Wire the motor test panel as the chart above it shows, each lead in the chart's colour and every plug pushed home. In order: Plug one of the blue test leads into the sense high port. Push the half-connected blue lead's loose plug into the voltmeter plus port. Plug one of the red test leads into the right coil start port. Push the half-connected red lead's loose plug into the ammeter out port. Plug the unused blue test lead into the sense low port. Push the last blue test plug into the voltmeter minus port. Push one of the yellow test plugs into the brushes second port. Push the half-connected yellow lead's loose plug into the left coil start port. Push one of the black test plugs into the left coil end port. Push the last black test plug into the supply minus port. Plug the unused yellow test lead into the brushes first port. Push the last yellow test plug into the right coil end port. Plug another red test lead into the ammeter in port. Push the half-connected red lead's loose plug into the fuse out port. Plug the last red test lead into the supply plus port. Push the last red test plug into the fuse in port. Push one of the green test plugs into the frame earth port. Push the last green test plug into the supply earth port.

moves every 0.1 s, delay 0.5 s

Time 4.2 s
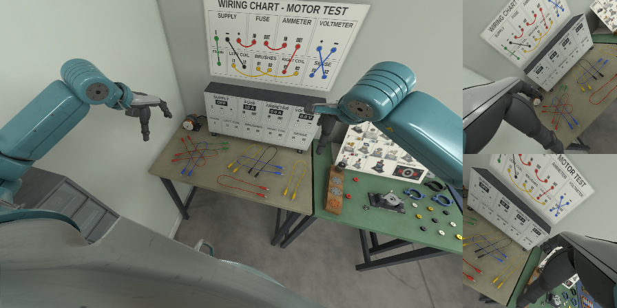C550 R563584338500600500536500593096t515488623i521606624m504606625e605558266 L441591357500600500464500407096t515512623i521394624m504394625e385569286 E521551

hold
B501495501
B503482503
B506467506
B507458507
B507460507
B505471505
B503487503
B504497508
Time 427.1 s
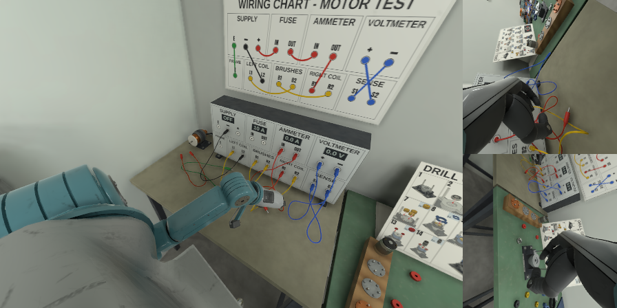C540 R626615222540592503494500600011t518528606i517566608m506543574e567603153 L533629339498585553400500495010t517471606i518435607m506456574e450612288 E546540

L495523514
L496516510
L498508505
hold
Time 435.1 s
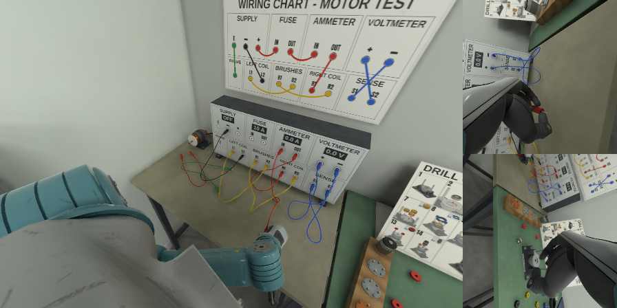C540 R626615222539592503494500600011t518528606i517566608m506543574e567603153 L526640315476585547411500454009t518470606i518436607m506457570e444611289 E546540

L499501502499533500500
L499501502499533500500
L499501503499533500500
L499500502499533500500
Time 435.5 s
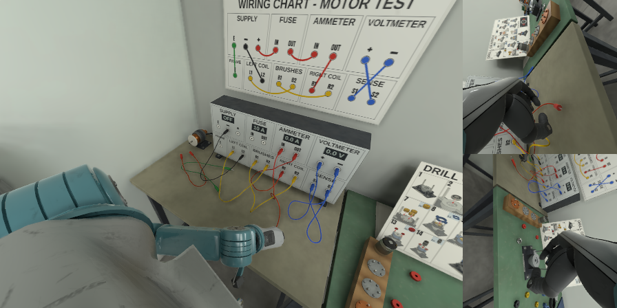C540 R626615222540592503494500600011t518528606i517566608m506543574e567603153 L527639315500585553400500501010t518471606i518435607m506457573e430601306 E546540

L499500503499532500500
L499500504500529500500
L499501504500526500500
L499501503500526500500
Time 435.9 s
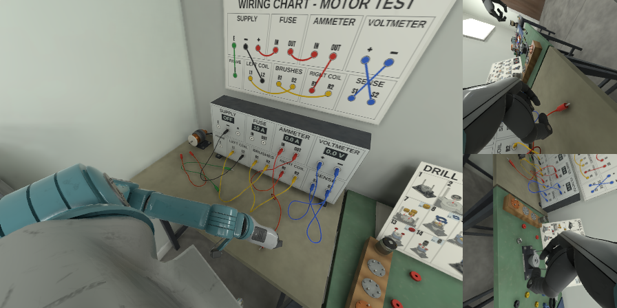C540 R626615222540592503494500600011t518528606i517566608m506543574e567603153 L527639315525585547412500547010t518471606i518435607m506457574e426584323 E546540

L500500502500528500500
L500499501499530500500
L499499500499530500500
L499499500499528499500
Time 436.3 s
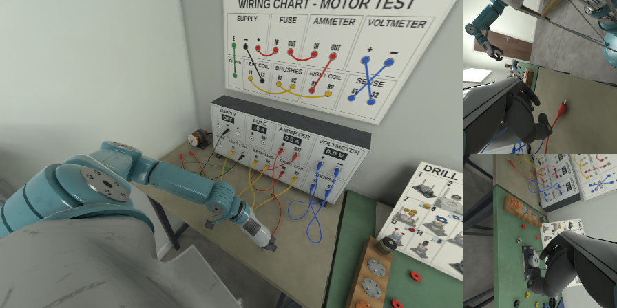C540 R626615222540592503494500600011t518528606i517566608m506543574e567603153 L527639316543585531441500581010t518471606i518435607m506457574e430570335 E546540

L500500500500521499500
L500500500500513500500
L500500500500506501500
L500500500500502500500
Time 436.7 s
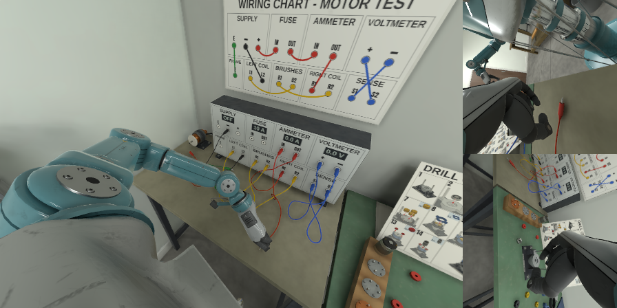C540 R626615222540592503494500600011t518528606i517566608m506543574e567603153 L527639316551585512478500598010t518471606i518435607m506457574e436569338 E546540

hold
hold
L500500501500495500500
L501499502500489500500
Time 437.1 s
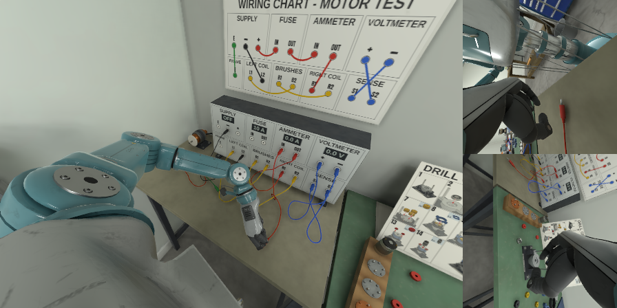C540 R626615222540592503494500600011t518528606i517566608m506543574e567603153 L527639315553585497505501600010t518471606i518435607m506457574e440571338 E546540

L503498503500482500500
L504498504501475501500
L504499504501470501500
L504498504500468500500
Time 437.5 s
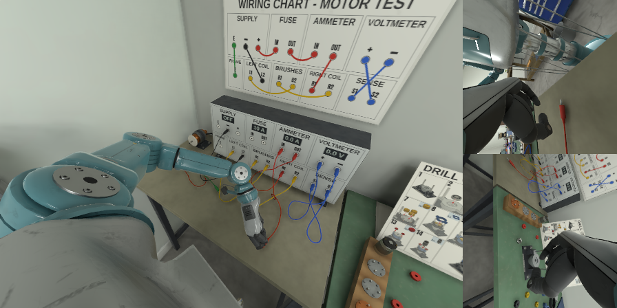C540 R626615222540592503494500600011t518528606i517566608m506543574e567603153 L527639315553584497505500600010t518471606i518435607m506457574e440571338 E546540

L504497503500470499500
L504497502500472499500e488512489
L504497503500472500500e487525481
L504498505500469500500
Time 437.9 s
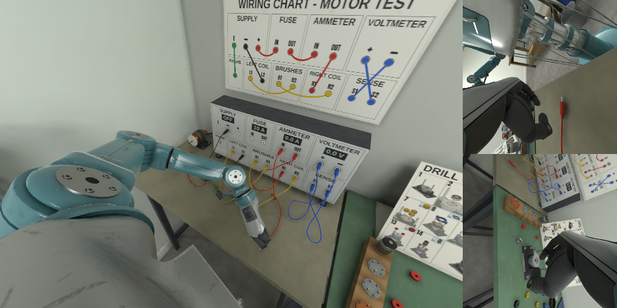C540 R626615222540592503494500600011t518528606i517566608m506543574e567603153 L528639318551585514475499597010t518471606i518435607m506457574e435568337 E546540

L505498507500467500500
L505497507501467500500
L505497507501467500500
L504497506501466499500
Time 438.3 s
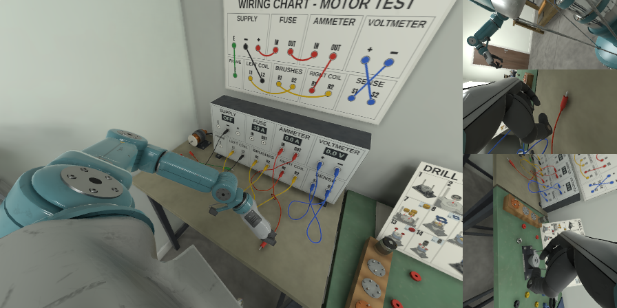C540 R626615222540592503494500600011t518528606i517566608m506543574e567603153 L529638319541585534437500578010t518471606i518435607m506457574e429573333 E546540

L504497505501466499500
L505498505501467500500
L505498505500468501500
L505498505500468501500
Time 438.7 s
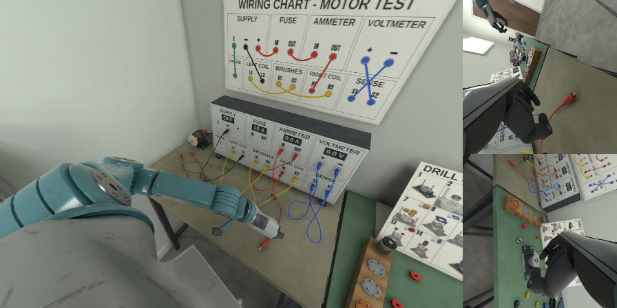C540 R626615222539592503494500600011t518528606i517566608m506543574e567603153 L531637322521585548409499541010t518471606i518435607m506457574e430587322 E546540

L505498504501468501500
L505497503501470500500
L504497503501475500500
L503498502500483500500
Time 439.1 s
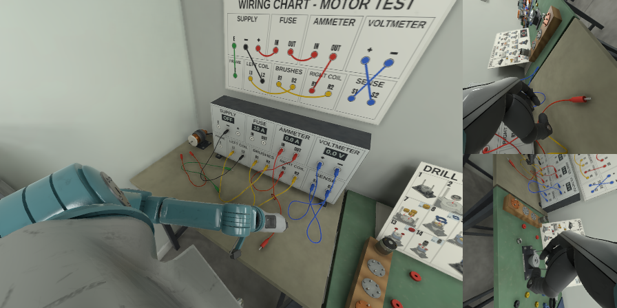C540 R626615222540592503494500600011t518528606i517566608m506543574e567603153 L531636325497585553400500494010t518471606i518435607m506457574e440602309 E546540

L502499501500491501500
L501500500500496501500
L501500500
hold
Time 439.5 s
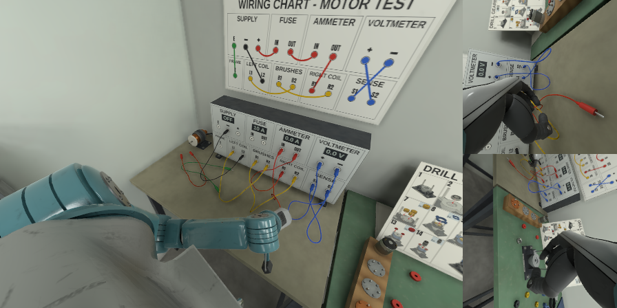C540 R626615222540592503494500600011t518528606i517566608m506543574e567603153 L532635327474585546413500451010t518471606i518435607m506457574e454610299 E546540

hold
hold
B500499501
B499493510
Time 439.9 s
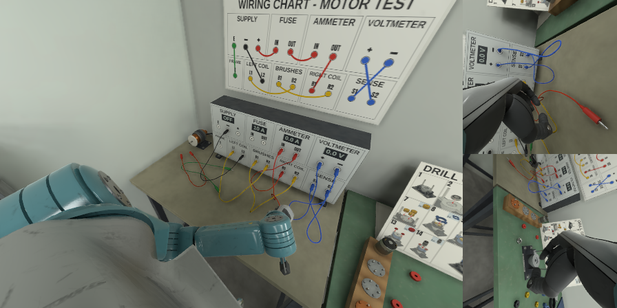C540 R626615222540592503494500600011t518528606i517566608m506543574e567603153 L532634327467585542420499440010t518471606i518435607m506457574e458611297 E546540

B497482524
B495470540
B494460553
B493453563
B493450567
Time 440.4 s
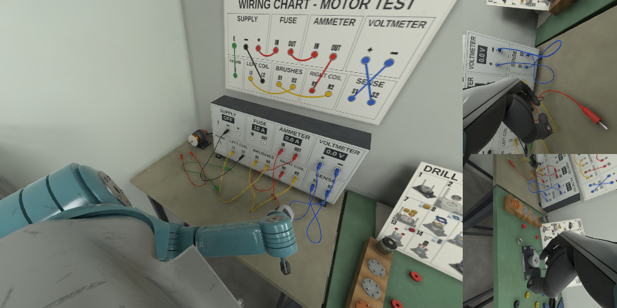C540 R626615221540592503494500600011t518528606i517566608m506543574e567603153 L533634327468585542420499440010t518471606i518435607m506457574e459611296 E546540

B493450567
B494453564
B495459556
B495468544
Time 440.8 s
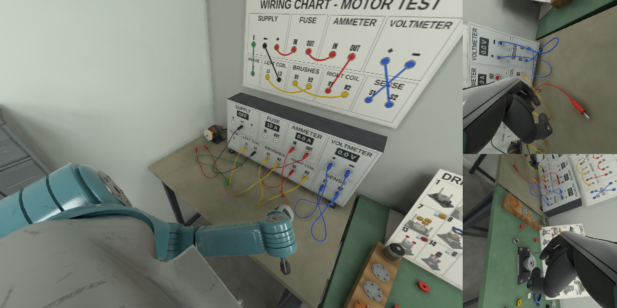C540 R626615222540592503494500600011t518528606i517566608m506543574e567603153 L533634327468585542420499440010t518471606i518435607m506457574e459611297 E546540

B496479529
B499491513
hold
hold
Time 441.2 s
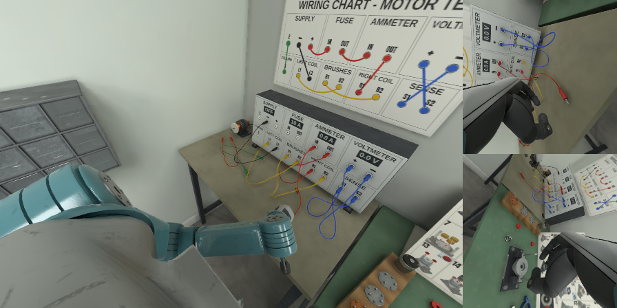C540 R626615222539592503494500600011t518528606i517566608m506543574e567603154 L532634327468585542420499440010t518471606i518435607m506457574e458611297 E546540

hold
hold
hold
hold
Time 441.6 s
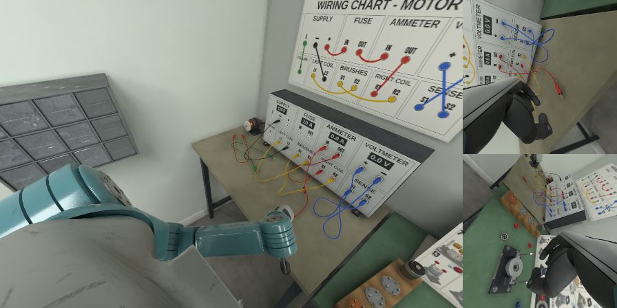C540 R626615222539592503494500600011t518528606i517566608m506543574e567603153 L532634327468585542420499440010t518471606i518435607m506457574e458611297 E546540

L502501502500496500500
L505501503499490499500
L510502505498482498500
L514503507498476498500
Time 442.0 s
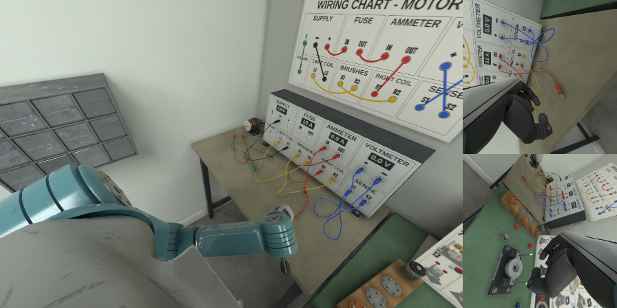C540 R626615222540592503494500600011t518528606i517566608m506543574e567603153 L532634327468585542420499440010t518471606i518435607m506457574e458611297 E546540

L516503508499472498500
L517503508499470497500
L517503508499469496500e544489495
L516504508499470496500e541484506
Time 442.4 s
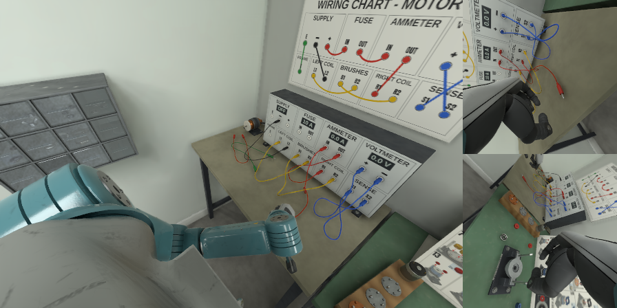C540 R626615222540592503494500600011t518528606i517566608m506543574e567603153 L534635328463586536430499429010t518471606i518435607m506457574e465611294 E546540

L516504509499470497500e538479515
L516504509500470497500e537475517
L516504509501470496500e536474510
L514506508501472496500e534475504
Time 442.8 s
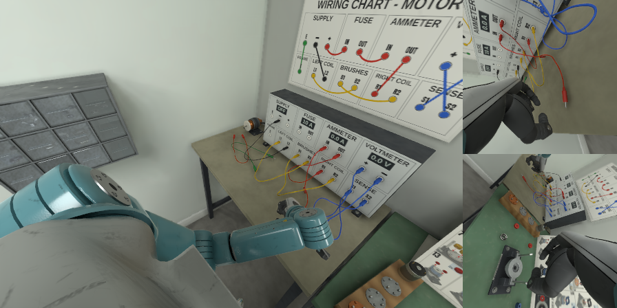C540 R626615222540592503494500600011t518528606i517566608m506543574e567603153 L541637331455588516466500406010t518471606i518435607m506457574e484609290 E546540

L509513505500479497500e524480504
L503519502500486498500e513487505
L498519500501492499500e504494505
L497515499e498499504
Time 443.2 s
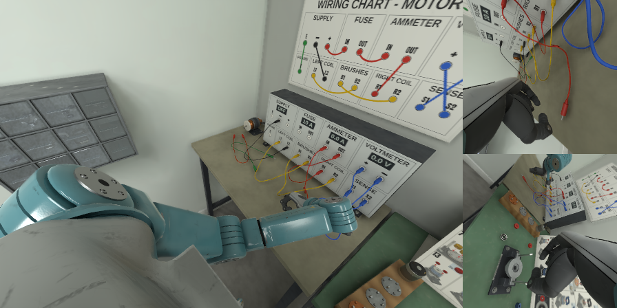C540 R626615222540592503494500600011t518528606i517566608m506543574e567603153 L548638334457590496510500401010t518471606i518435607m506457574e500599296 E546540

L497508500
L499503500
hold
L500500500
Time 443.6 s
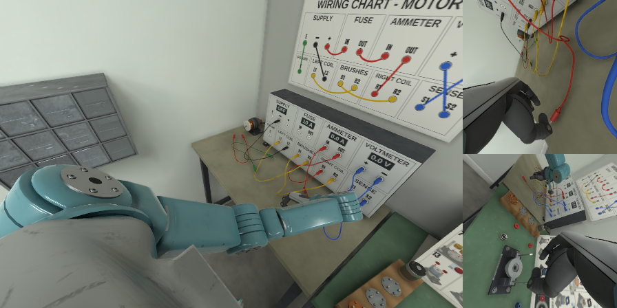C540 R626615222540592503494500600011t518528606i517566608m506543574e567603153 L550645335461591486533500406010t518471606i518435607m506457574e507592297 E546540

hold
hold
hold
L496509501499501500500
